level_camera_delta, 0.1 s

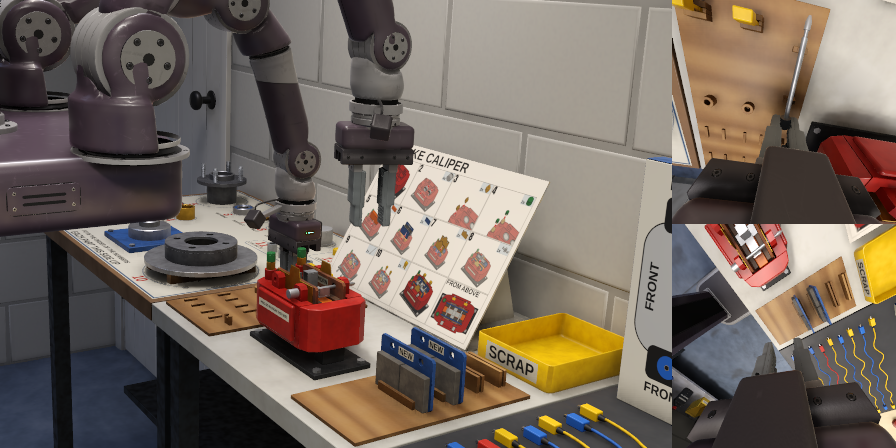R 57 301 1220, -1 100 0, 98 1 22, 28. L -54 511 1540, 0 100 0, 55 0 -84, 12. Base. Camera 557, 1 25 97, 100 -4 0

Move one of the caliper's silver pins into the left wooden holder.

R500500500 L501508500500500499488 B500500500
